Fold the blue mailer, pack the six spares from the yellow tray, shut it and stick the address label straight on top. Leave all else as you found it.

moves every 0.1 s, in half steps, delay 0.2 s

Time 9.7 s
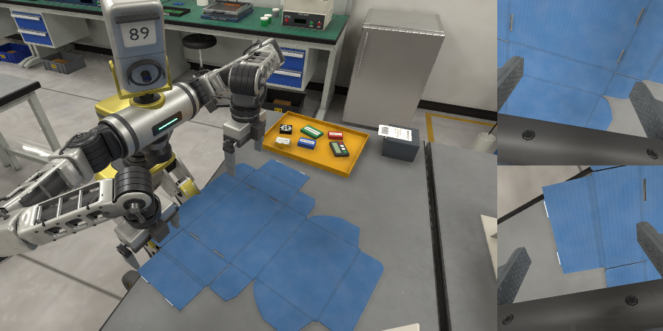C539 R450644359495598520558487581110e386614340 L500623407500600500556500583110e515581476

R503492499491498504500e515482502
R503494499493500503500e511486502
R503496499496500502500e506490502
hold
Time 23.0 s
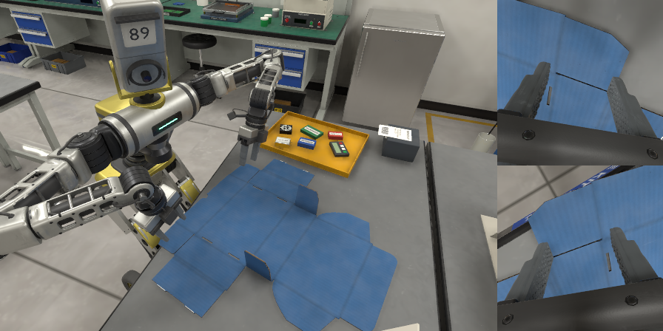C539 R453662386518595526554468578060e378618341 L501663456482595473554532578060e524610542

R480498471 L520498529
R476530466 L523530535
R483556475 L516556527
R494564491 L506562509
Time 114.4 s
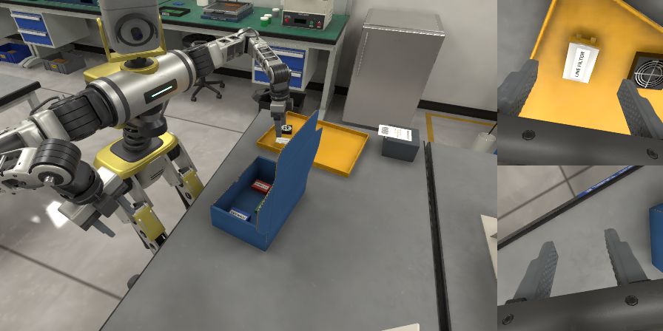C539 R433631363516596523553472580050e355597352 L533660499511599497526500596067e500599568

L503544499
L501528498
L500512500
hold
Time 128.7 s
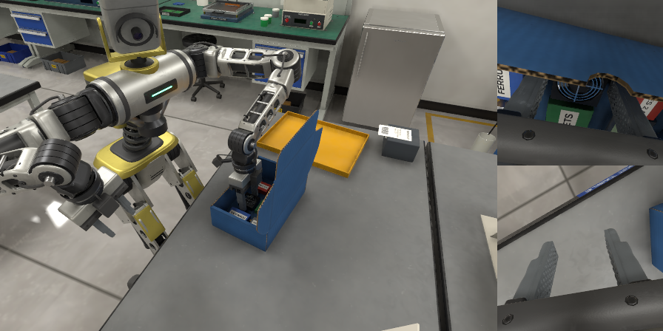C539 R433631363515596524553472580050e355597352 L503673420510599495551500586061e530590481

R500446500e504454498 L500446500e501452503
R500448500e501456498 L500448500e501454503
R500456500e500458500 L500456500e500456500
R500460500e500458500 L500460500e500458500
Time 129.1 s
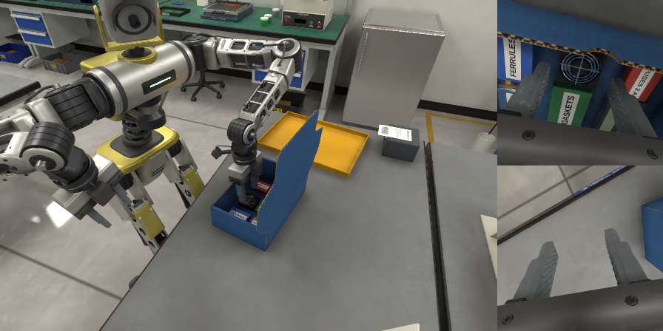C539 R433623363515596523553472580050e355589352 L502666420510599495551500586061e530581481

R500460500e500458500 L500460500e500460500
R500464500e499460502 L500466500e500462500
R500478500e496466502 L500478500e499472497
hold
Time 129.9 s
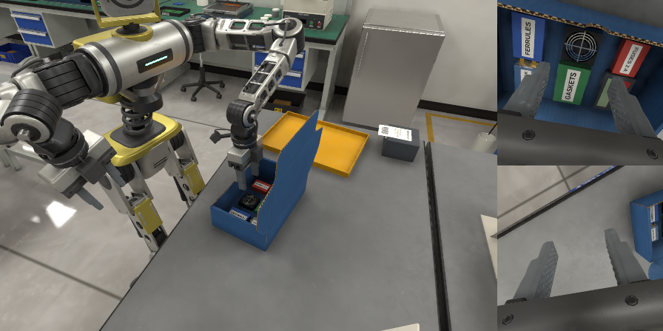C539 R433610363515596524553472580050e355576352 L502652420510599495551500586061e530569480

R517498499494480491500 L488464519498508499500
R535496501487460483500 L481430538498518496489
R542496501482452479500 L494418551495536492500
R542496501482452479500 L511426557495554490500e505444579
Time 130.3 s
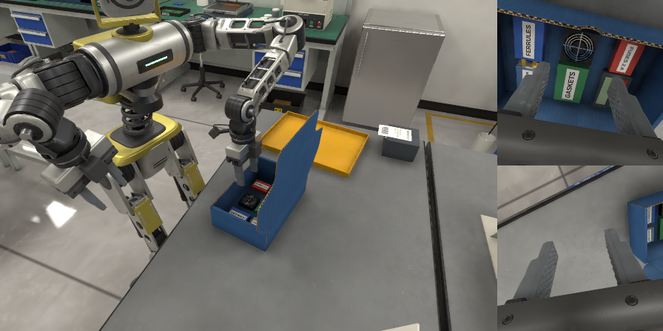C539 R435610363517596522544472585050e355575352 L501647422510599493554500584061e530567482

R542496501483452478500 L521430560496562488500e503450596
R540496500483452478500 L523430562496564488500
R540496500485450479500 L522430559496564488500
R542494501485450479500 L524430560494564487500
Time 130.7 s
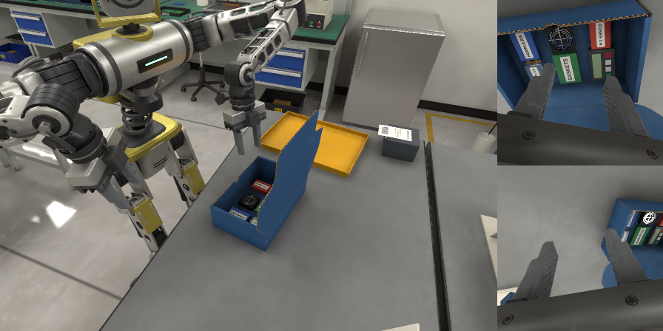C539 R444609363525595518507480598050e360573349 L503631435514598485582498557050e532555498

R542496501483452478500 L524430560493564489500
R539496501485456479500 L521434556495560490500
R525496502490472486500 L511460535498538492500
L504488512
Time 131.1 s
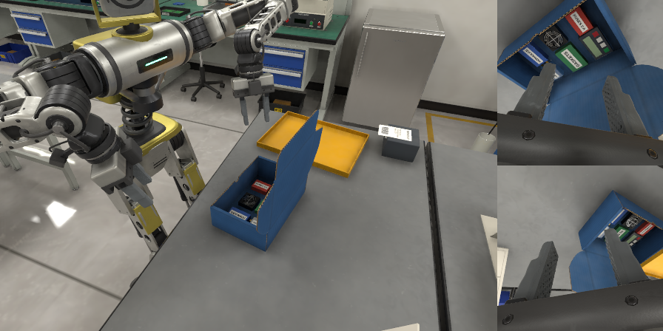C539 R453608363534593517470493595050e364571347 L508616447512596473599492515050e528553525

hold
L501500498500500500500
hold
hold
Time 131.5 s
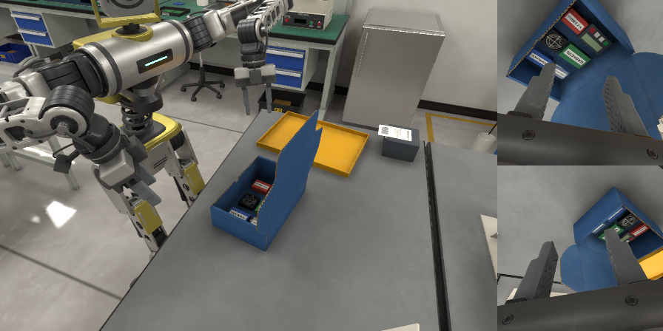C539 R455608363536592517462498592050e365571346 L509613450512595471599489503050e525554534

B499500500
B490500503
B475500507
B462500510
B459500511
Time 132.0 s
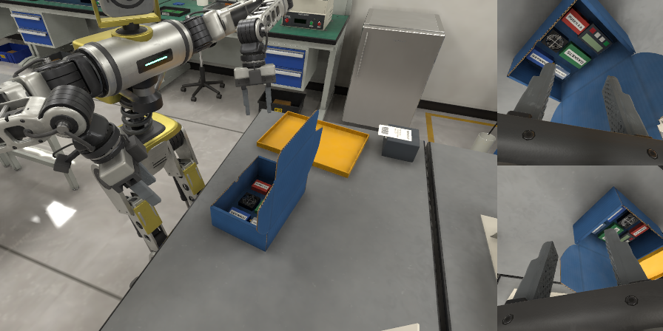C539 R455608364536592517462497592050e364571347 L508613451511595471599489503050e524554535

B466499510
B481499506
hold
hold
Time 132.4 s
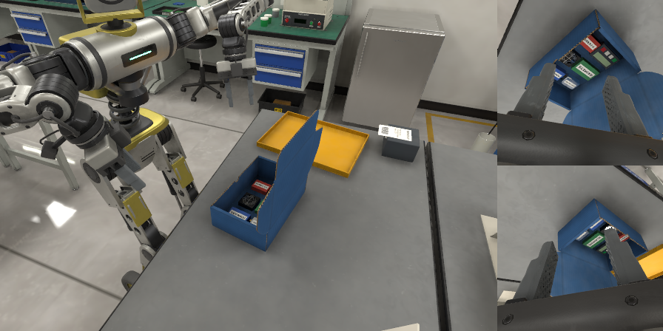C539 R444607374535592518459498591050e355571354 L495612463513595471599489506050e509554547

hold
hold
hold
hold
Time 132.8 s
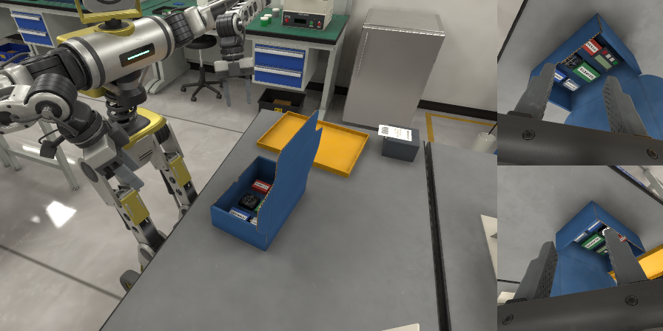C539 R444608374535592518459498591050e354571354 L494613463513595472599489507050e508554548

R541488514494494498512 L532498501499508502500
R581474530489486498500 L562496503495516504500
R601470538487482499500 L577498506494518506500
R600470537485484498500 L577496506495518504500
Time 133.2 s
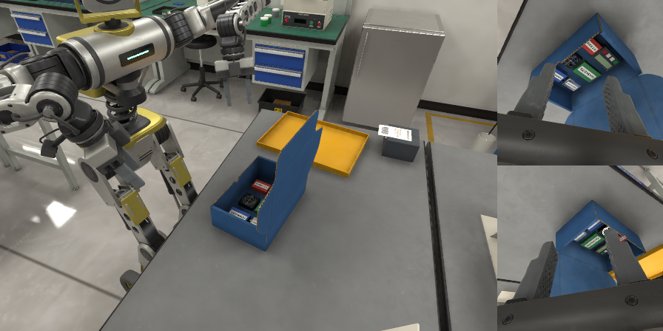C539 R446607375536592518457499590050e357570353 L496612463512595471599489505050e507555549

R596470535485484498500 L574494502495518504500
R596468535485484498500e613458508 L574496502495518504500
R598468536486484496500e609458519 L575498505495518504500
R598470536486484496500e603462527 L575496505493518503500
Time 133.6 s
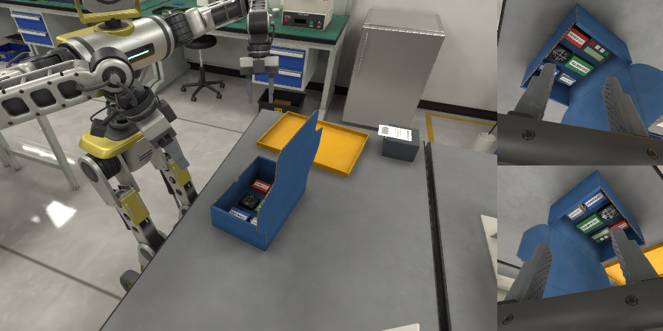C539 R467600383534593512446509584062e383561349 L513611464504594466599493492050e506561555

R596470535485484498500e601466535 L573494504494518501500
R597470533485484498500e598470543 L573494504496518502500
R598470531486484496500e594476550 L574496502495518504500
R601474528486484496500e591484555 L574498499495518504500
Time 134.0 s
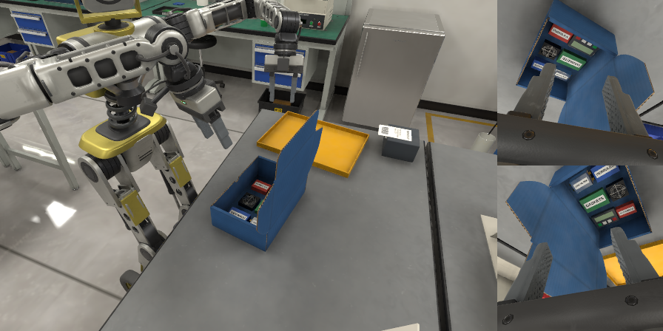C539 R488594390534594506437518575062e406553354 L529611465496593463598495479050e507562553

R604478523486482496500e586486562 L572498491495518504500
R605484517485482498500e584490569 L568500479493518503500
R607490506485484498500e582500576 L562504466493518503500
R606496501488484497500e578508582 L554506456496518502500
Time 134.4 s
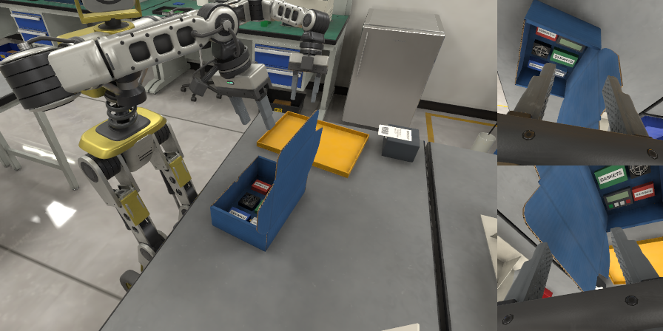C539 R510588396535594501428526565062e426549366 L544610464488591461594498466050e511563546

R593500495489486495500 L539506453496516502500
R579502491490490496500 L526508455497512501500
R567502490490490496500 L519506458497510501500
R545502493 L511504471
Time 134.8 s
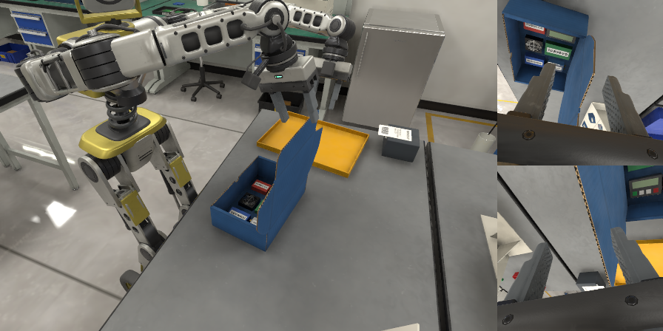C539 R532587397536593497422532553062e443550383 L555611456479589459589499454050e516564530

R518502495497498498500 L505502489499502502500
R503500495498500499500
hold
hold
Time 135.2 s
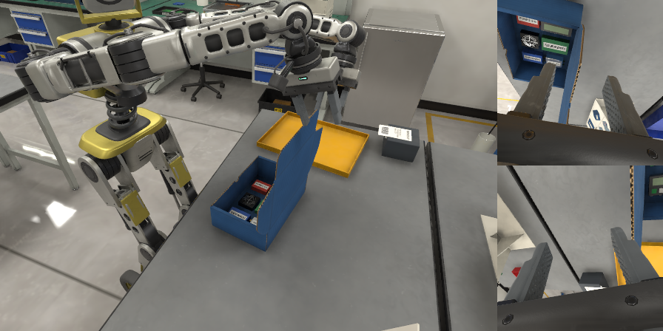C539 R541587396537593494420535548062e450553396 L558612450477588459586499449050e517566520

hold
hold
R498500499
R499500497
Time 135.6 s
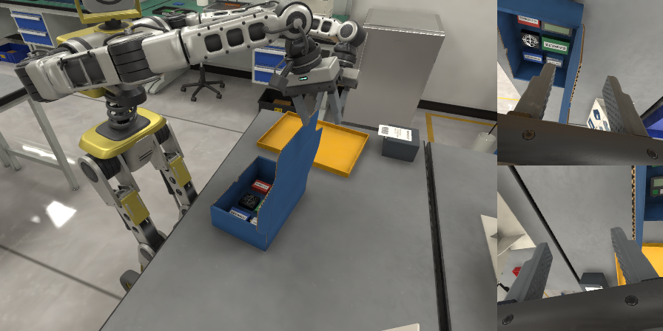C539 R541587396538592494420536547062e450553396 L558612450476588459586500449050e517566520

hold
hold
R503512499 L493534481e500506493
R505524496 L486568465500502500500
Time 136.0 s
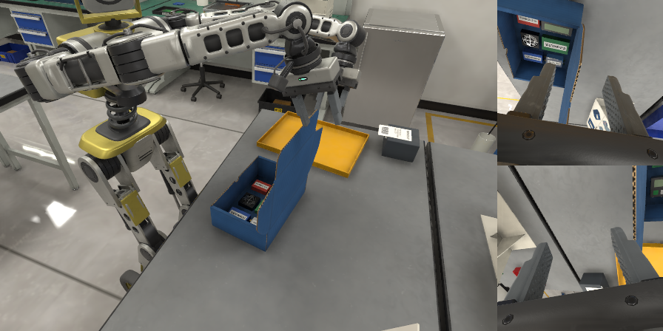C539 R541587395538592494420536548062e450553395 L558612450477588459586499449050e517566520

R506530494 L482578461
R505528496500502500500 L486562470500500500460
R502522501 L489536484500500500460
R495516504 L495514497499500497464
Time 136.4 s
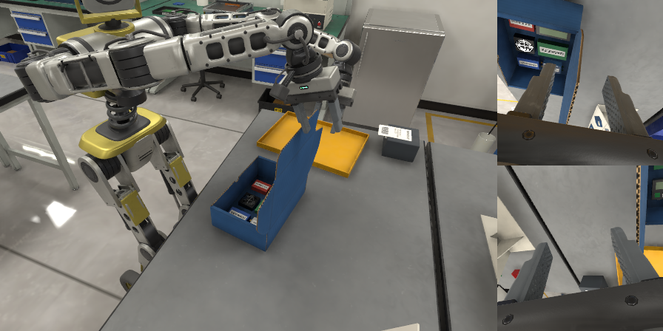C539 R542592395538592494420536548062e451555395 L555624443476588460586500448049e517570517

R473510513 L492502505495500490500
R449504529e461480435 L486502510490498482500
R429506541e451474431 L479504515487498475500
R415514548 L474506519483500470500
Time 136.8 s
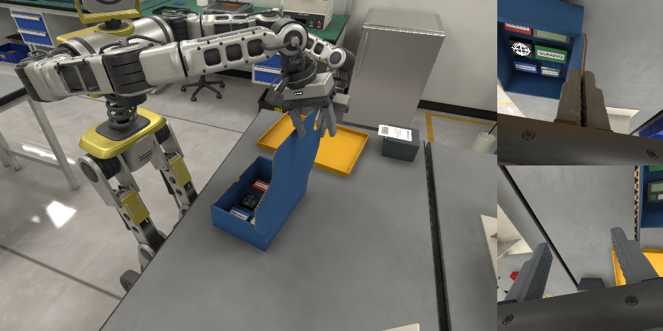C539 R538595397538592494420536548062e449556390 L553627443480588457586495449002e518572519

R411532551 L474508519483500470500
R414548550 L476508516484500473500
R433560538 L486506510489500484500e487494539
R457568523e490514482 Le494494510
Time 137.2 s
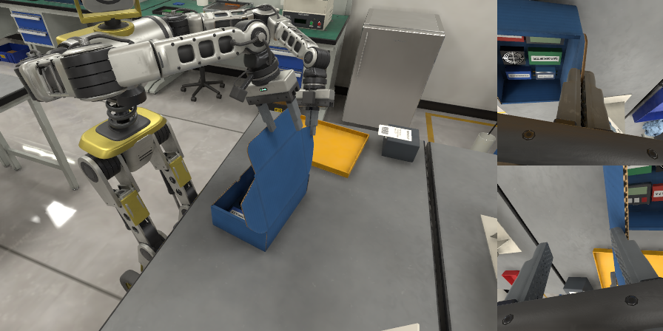C539 R521599407539592493421537548061e438552376 L547629446498585447582471451002e515571536

R482574510e501522491 L503498499
R498578499e506532494
R511574490e512534500
R520566487 L500498500500500500500
